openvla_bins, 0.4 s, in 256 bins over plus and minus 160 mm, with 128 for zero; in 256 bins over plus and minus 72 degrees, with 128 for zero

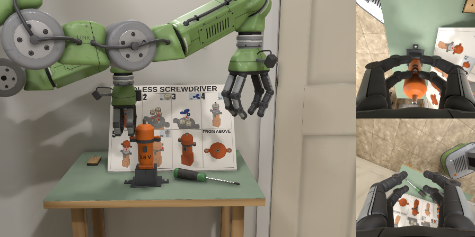R 166 -18 859, 1 98 21, -89 11 -43, 33, tips 18 -24 147, 18 24 147, -18 24 147, -18 -24 147. L -152 50 1050, 2 98 22, -2 -22 98, 13, tips 19 15 131, 18 -14 130, -18 -14 131, -18 15 131. Base. Camera 418, -1 -98 -21

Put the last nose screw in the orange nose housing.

128 128 128 128 128 128 66 128 128 128 128 128 128 128 128 128 128 128 128 118 111 132 128 128 128 36 128 129 128 128 127 128 128 127 128 128 129 128 128 128 128
